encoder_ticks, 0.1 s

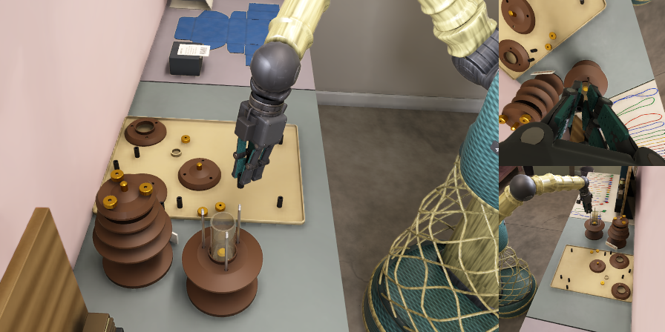R joints 139 24 36 94 -51 -57 -149, 830 -157 1107, 20 3 -98, -17 99 -1, 13. Torso joints 602. Base. Camera 1189 420 1765, -39 -62 -69, -87 49 5
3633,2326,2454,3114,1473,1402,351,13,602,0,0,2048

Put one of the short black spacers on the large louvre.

3608,2308,2472,3091,1474,1411,327,9,602,0,0,2048
